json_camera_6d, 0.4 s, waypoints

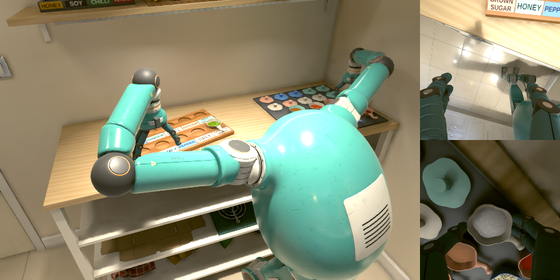R 738 -225 1517, 3 82 57, 90 23 -37, 74, tips 0 -48 146, 12 44 147, -12 42 147. L -169 31 906, 3 83 56, 82 -34 46, 126, tips 0 75 145, 12 -74 147, -12 -74 147. Base. Camera 1578, -4 -83 -56
{"right": {"position": [0.738, -0.225, 1.517], "rotation": [0.435, -0.519, 0.736, 0.900, 0.227, -0.372], "gripper": 0.074, "thumb": [0.000, -0.048, 0.146], "index": [0.012, 0.044, 0.147], "middle": [-0.012, 0.042, 0.147]}, "left": {"position": [-0.169, 0.031, 0.906], "rotation": [-0.567, -0.444, 0.694, 0.823, -0.339, 0.456], "gripper": 0.126, "thumb": [0.000, 0.075, 0.145], "index": [0.012, -0.074, 0.147], "middle": [-0.012, -0.074, 0.147]}, "base": [0.000, 0.000, 0.000]}

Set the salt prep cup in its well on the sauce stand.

{"right": {"position": [0.738, -0.230, 1.513], "rotation": [0.435, -0.519, 0.736, 0.900, 0.227, -0.372], "gripper": 0.059, "thumb": [0.000, -0.043, 0.146], "index": [0.012, 0.041, 0.147], "middle": [-0.012, 0.038, 0.147]}, "left": {"position": [-0.169, 0.031, 0.906], "rotation": [-0.567, -0.439, 0.697, 0.823, -0.342, 0.453], "gripper": 0.126, "thumb": [0.000, 0.075, 0.145], "index": [0.012, -0.074, 0.147], "middle": [-0.012, -0.074, 0.147]}, "base": [0.000, 0.000, -0.001]}
